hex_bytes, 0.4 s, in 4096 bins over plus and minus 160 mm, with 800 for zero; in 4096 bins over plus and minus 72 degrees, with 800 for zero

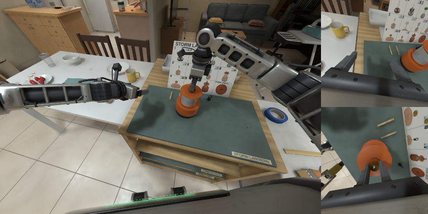R 153 331 393, 0 100 0, 36 0 93, 27. L -115 357 411, 37 57 73, 89 0 -45, 97. Base. Head -6 51. Camera 1327, 0 78 63, 100 0 0

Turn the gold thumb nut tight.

8008008008007FF8089EF8008008008008008001E5800800800800800
